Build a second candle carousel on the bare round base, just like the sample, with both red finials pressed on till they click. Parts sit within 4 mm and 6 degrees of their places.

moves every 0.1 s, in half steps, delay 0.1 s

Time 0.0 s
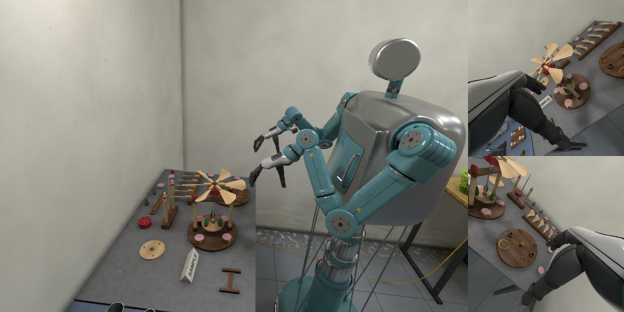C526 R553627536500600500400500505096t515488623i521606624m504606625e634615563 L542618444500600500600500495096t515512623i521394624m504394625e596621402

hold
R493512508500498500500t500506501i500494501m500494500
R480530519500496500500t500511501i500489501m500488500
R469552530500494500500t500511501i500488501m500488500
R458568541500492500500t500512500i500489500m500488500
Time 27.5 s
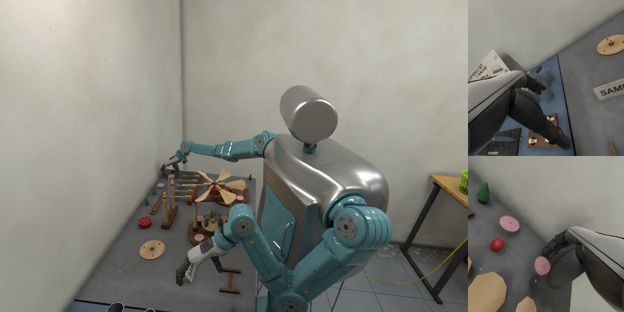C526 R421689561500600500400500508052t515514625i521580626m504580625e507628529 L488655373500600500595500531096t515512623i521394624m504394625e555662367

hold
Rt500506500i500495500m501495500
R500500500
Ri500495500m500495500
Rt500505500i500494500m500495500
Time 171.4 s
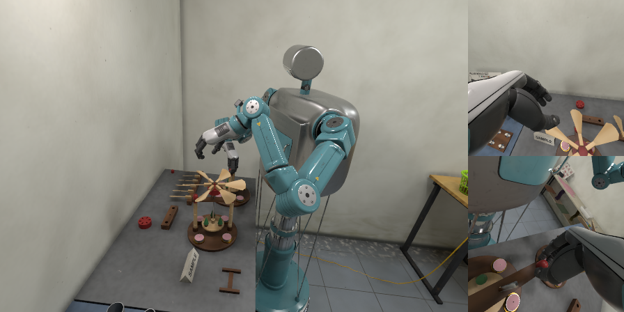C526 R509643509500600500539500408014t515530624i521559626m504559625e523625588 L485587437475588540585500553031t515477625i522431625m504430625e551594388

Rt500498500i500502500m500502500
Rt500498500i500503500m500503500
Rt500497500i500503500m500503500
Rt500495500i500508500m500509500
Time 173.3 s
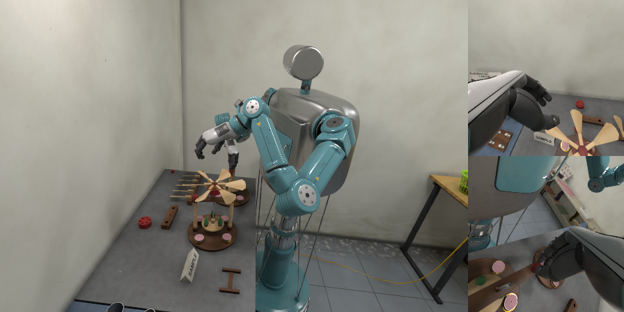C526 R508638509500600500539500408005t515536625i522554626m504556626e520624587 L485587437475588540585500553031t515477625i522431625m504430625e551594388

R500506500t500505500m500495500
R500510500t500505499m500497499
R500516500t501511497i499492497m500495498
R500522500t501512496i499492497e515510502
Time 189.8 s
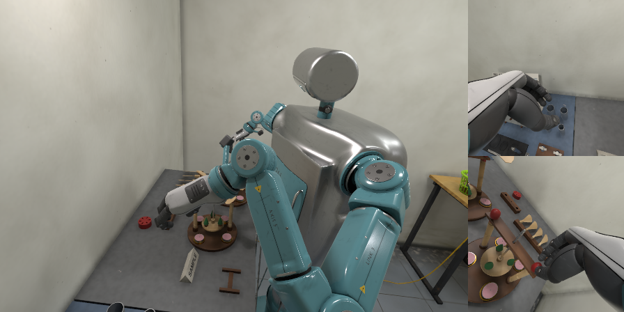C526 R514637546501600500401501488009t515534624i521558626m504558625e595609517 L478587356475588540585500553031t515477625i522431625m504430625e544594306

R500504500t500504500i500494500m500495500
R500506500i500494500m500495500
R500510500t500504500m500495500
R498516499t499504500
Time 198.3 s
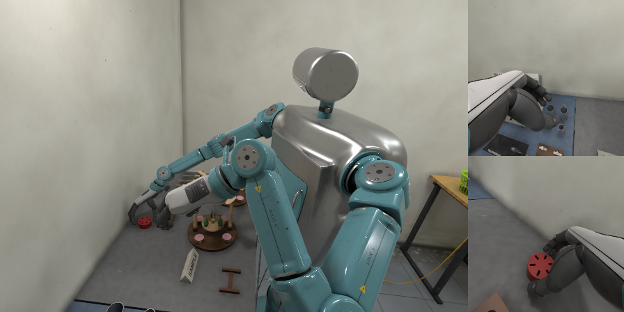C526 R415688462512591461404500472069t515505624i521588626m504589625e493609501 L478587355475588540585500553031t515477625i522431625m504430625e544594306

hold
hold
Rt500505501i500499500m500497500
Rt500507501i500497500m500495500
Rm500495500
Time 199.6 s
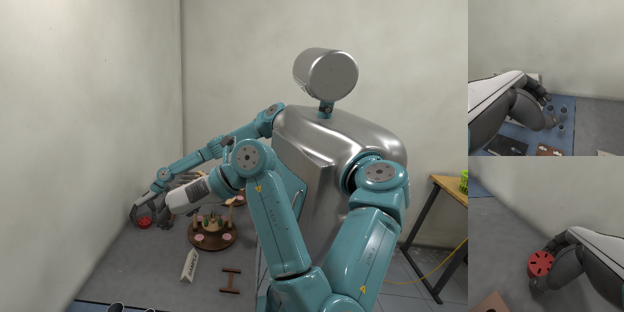C526 R415688462511591461404500472054t515510625i521579626m504579626e493609500 L478587355475588540585500553031t515477625i522431625m504430625e544594306

Rt500501500i500498500m500499500
Rt501507499i500497499m500497499
Rt501510499i500496499
R500496500500498500500t501508499
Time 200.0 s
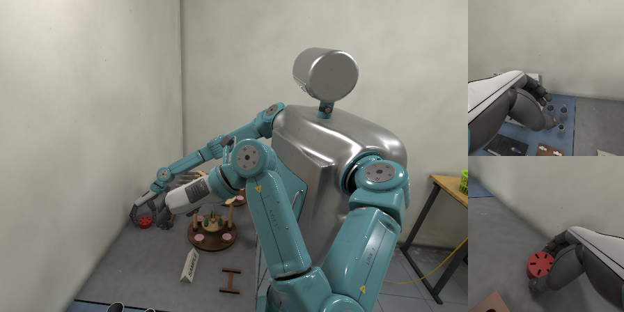C526 R415688462511591461404500472051t515511625i521577626m504578625e493609500 L478587356475588540585500553031t515477625i522431625m504430625e544594306

R500478500503494499500t500508499i500493499m500496499
R503454502504488498500
R519432511505478496500
R538420522505470496500m500497500e507446576
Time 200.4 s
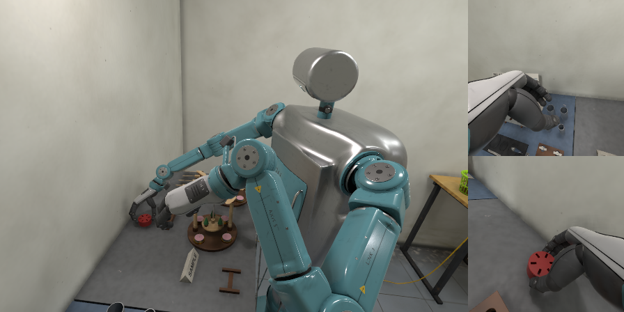C526 R416684462514592463405501467050t515512624i521577625m504577625e493607504 L478587355475588540585500553031t515477625i522431625m504430625e544594306

R554422534506470497500
R568430542505472496500
R575440546503472495500
R581446549502474497500
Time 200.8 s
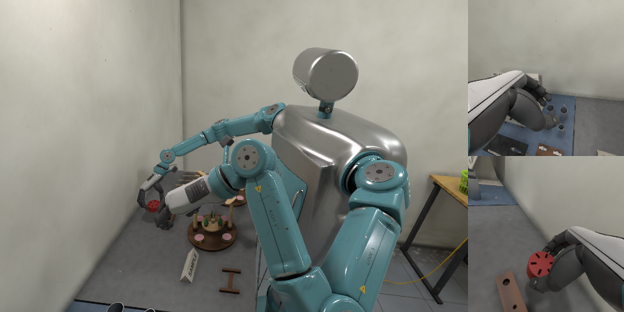C526 R427668469523593471414505449050t515511624i521577625m504577625e497595521 L478587356475588540585500553031t515477625i522431625m504430625e544594306

R582452550502476497500
R584454551502478497500
R584452551499478497500
R584452551499478497500
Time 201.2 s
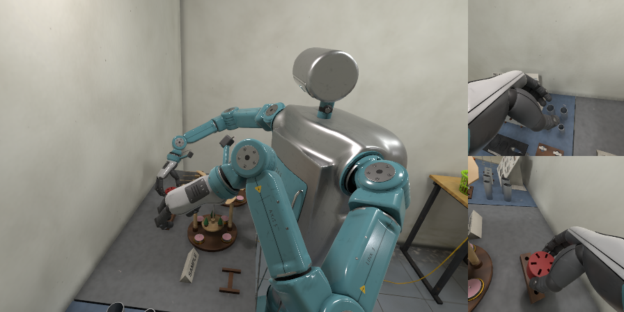C526 R446656481529593478426508433050t515511624i521577625m504577625e510581539 L478587356475588540585500553031t515477625i522431625m504430625e544594306

R580450550499478497500
R580446550499476497500
R577444551499476497500
R575442550499476497500
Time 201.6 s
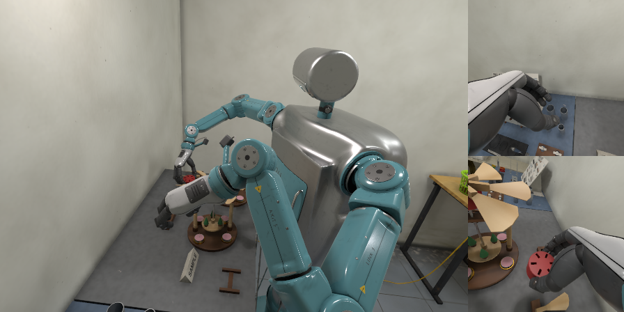C526 R464645492533593484438508422050t515511624i521577625m504577625e521566546 L478587356475588540585500553031t515477625i522431625m504430625e544594306

R573440549499476497500e549434515
R573438549499476497500e556440511
R574440552497474498500
R575446554495472497500
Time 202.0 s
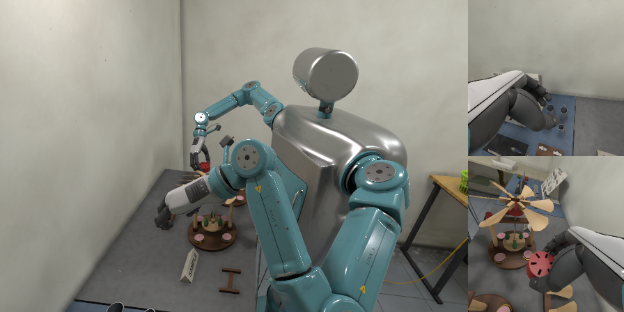C526 R478634501536593489450509414050t515511624i521577625m504577625e530555549 L478587355475588540585500553031t515477625i522431625m504430625e544594306

R577456558495472497500
R580468562494472499500
R582484566492472498500
R579500566492472498500
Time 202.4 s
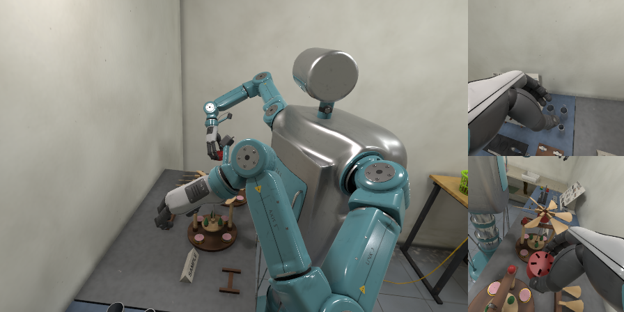C526 R494624514538592493468506405050t515511624i521577625m504577625e542545549 L478587355475588540585500553031t515477625i522431625m504430625e544594306

R566512558492476498500
R550514545492480498500
R526510527
R508504509
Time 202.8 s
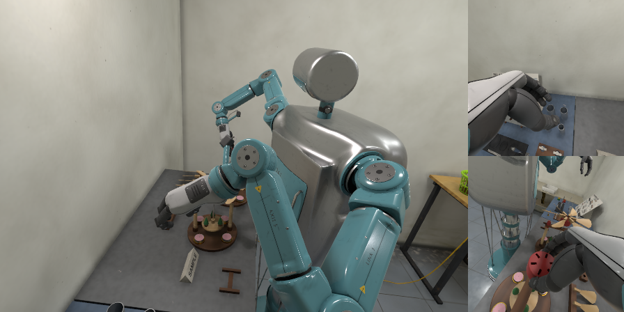C526 R510626527540591494486500401050t515511624i521577625m504577625e548543549 L478587356475588540585500553031t515477625i522431625m504430625e544594306

hold
hold
R501506498501500505500
R504512498501500510500
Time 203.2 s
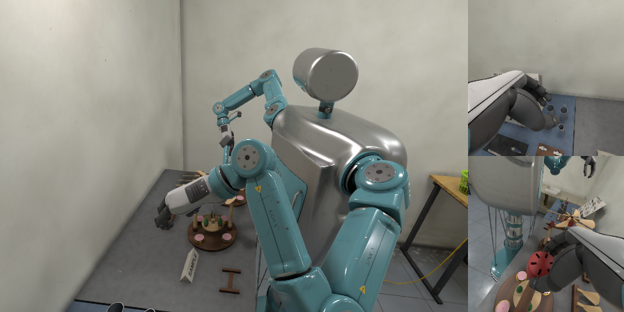C526 R510626527540591495487500401050t515511624i521577625m504577625e547543549 L478587355475588540585500553031t515477625i522431625m504430625e544594306

R504520498
R501526498
R499526502
R499522502
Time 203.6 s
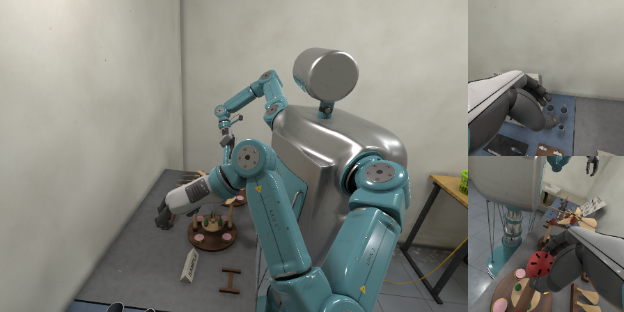C526 R510631527537593495487500401050t515511624i521577625m504577625e547545549 L478587356475588540585500553031t515477625i522431625m504430625e544594306

R500514500
hold
hold
hold
Rt501505500i500497500m500498500
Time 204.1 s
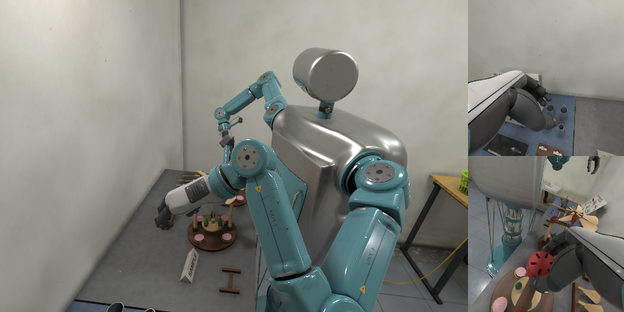C526 R510633527537593495487500401050t515511624i521577625m504577625e547545549 L478587356475588540585500553031t515477625i522431625m504430625e544594306

Rt501500500i500499500m500499500
Rt500499500i500501500m500501500
Rt500498500i500502500m500502500
Rt499498500i500503500m500503500
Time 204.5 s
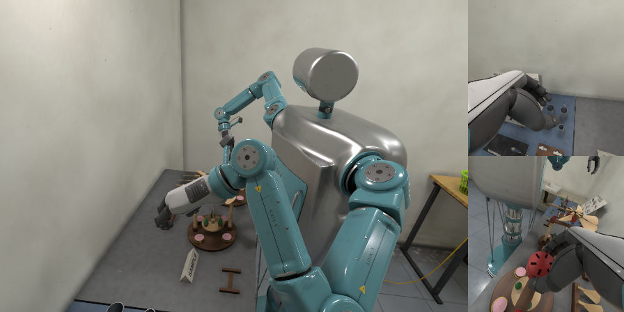C526 R510633527537593495487500401053t515510624i521578625m504577625e547545549 L478587356475588540585500553031t515477625i522431625m504430625e544594306

Rt500497500i500503500m500503500
Rt500495500i500508500m500509500
Rt500498500
hold
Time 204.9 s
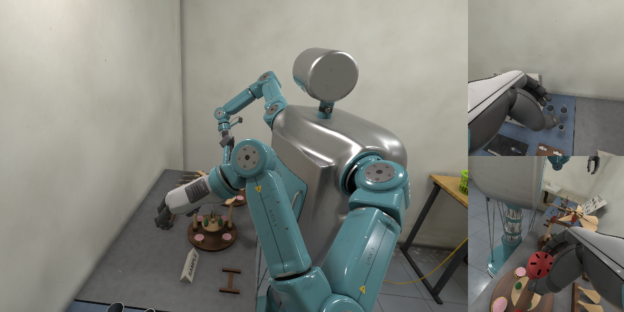C526 R510633527537593495487500401064t515506624i521584626m504584626e547545549 L478587356475588540585500553031t515477625i522431625m504430625e544594306

hold
hold
hold
R500486500
R500472500
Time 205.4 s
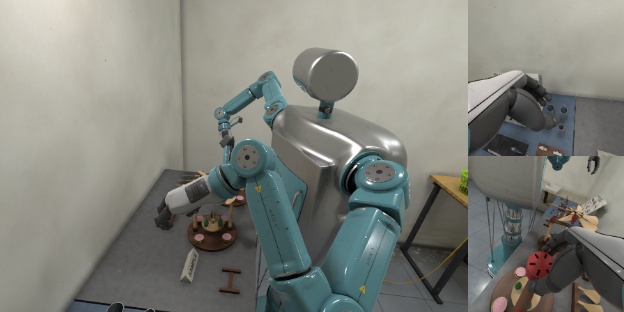C526 R510633527537593495487500401066t515506624i521587625m504587625e547545549 L478587356475588540585500553031t515477625i522431625m504430625e544594306

R500464500
R500466500
R500480500
R500494500
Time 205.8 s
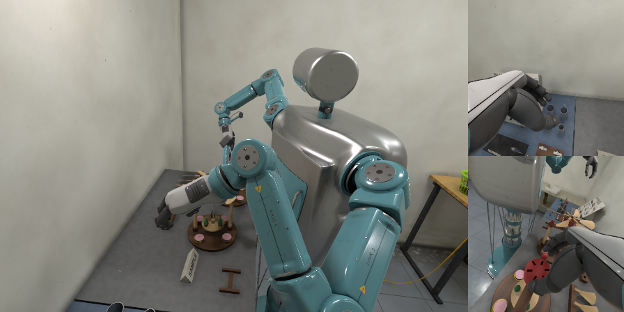C526 R510626527536593495487500401066t515506624i521587625m504588625e549543549 L478587355475588540585500553031t515477625i522431625m504430625e544594306

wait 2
Ri499501500m501499500
Rt500496501i498506501m501487496
Rt500489500i496512500m501466480
Rt500485499i495515498m501461462
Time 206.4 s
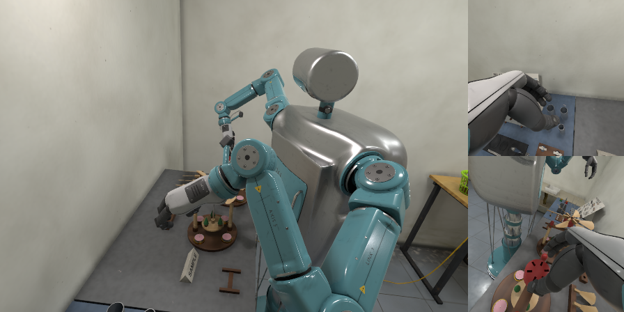C526 R510626527537593495487500401067t515503625i520592626m504578623e550542548 L478587355475588540585500553031t515477625i522431625m504430625e544594306

Rt500487498i496512497m502473460
hold
Rm501497490
Rm500500494
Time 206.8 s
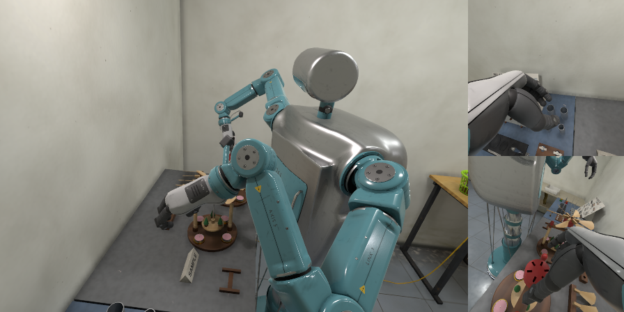C526 R510626527537593495487500401071t515489623i515606623m506543580e550542548 L478587355475588540585500553031t515477625i522431625m504430625e544594306

hold
Rm500501497
hold
hold
R488494497t500504501i500496501
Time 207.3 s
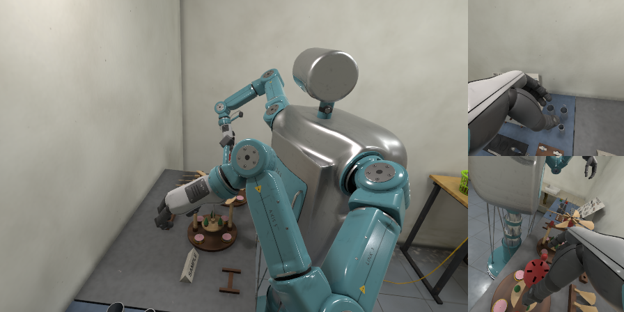C526 R510626527537593495487500401072t515488623i515606623m506544575e550542548 L478587356475588540585500553031t515477625i522431625m504430625e544594306

R473490494t501512501i500486502
R461492491501498503500t501517501i500482502
R453496489t500514501i500485501
R451506485501498503500t500513500i500487500
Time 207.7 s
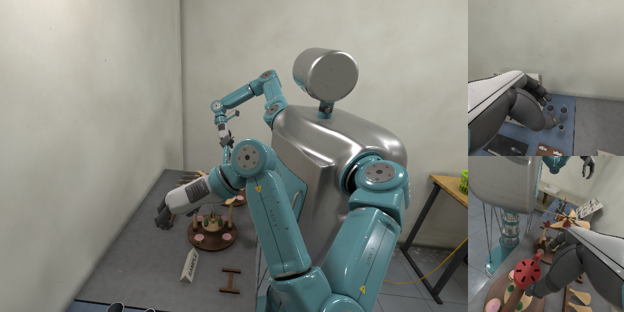C526 R504624526536593496488500401050t516502624i515590625m506544575e547544549 L478587355475588540585500553031t515477625i522431625m504430625e544594306

R451516485501500503500t500512500i500488500
R452530484502500504500t500511500i500488500
R454542483501498505500t500510500i500488500
R459550483t500509500i500488500
